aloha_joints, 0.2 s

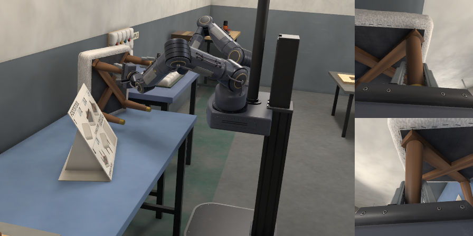R joints 33 55 38 124 -34 -62 47, 553 -67 305, 86 49 10, 13 -2 -99, 32. L joints 48 54 44 109 -61 -43 -107, 611 155 304, 83 -55 10, -11 1 99, 34. Torso joints 579. Base. Camera -107 1960 734, 21 -92 -32, -97 -24 6
[0.832, 0.946, 0.769, 1.910, -1.067, -0.743, -1.870, 0.31, 0.571, 0.955, 0.671, 2.168, -0.599, -1.075, 0.821, 0.29, 0.579, 0.000, 0.000, 0.000]

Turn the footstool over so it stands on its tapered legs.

[0.925, 1.069, 0.723, 1.967, -1.246, -0.973, -1.974, 0.17, 0.573, 1.106, 0.575, 2.220, -0.791, -1.307, 0.648, 0.17, 0.580, 0.000, 0.000, 0.000]
